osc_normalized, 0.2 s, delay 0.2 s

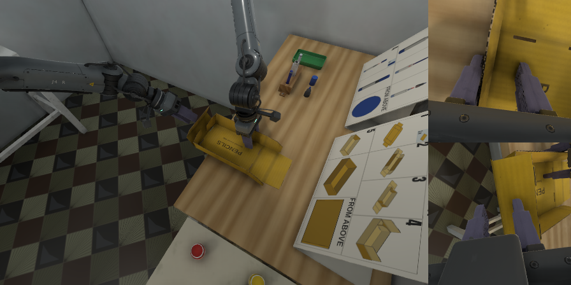R 197 -92 867, 66 32 -68, 72 -1 69, 34. L 421 -37 817, 24 2 -97, -1 -100 -2, 43. Base. Camera 530 -448 1445, -30 45 -84, 86 50 -4

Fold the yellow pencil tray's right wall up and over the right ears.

[0.152, -0.002, -0.019, 0.000, 0.000, 0.000, 0.29, 0.000, 0.000, 0.000, 0.000, 0.000, 0.000, 0.08, 0.000, 0.000, 0.000]
